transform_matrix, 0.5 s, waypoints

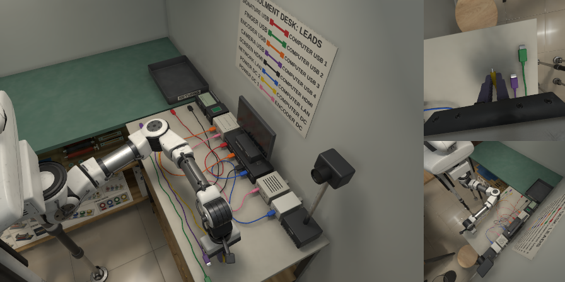R 633 -310 38, 1 -17 -98, -100 -7 0, 10. Base. Camera 444 -601 976, 30 59 -75, 89 -45 1
matrix: 0.070 -0.997 0.012 0.633 -0.982 -0.071 -0.174 -0.310 0.175 0.000 -0.985 0.038; gripper: 0.010
base: 0.000 0.000 0.000

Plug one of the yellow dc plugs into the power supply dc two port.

matrix: 0.587 -0.803 0.101 0.712 -0.791 -0.595 -0.144 -0.255 0.176 0.004 -0.984 0.060; gripper: 0.000
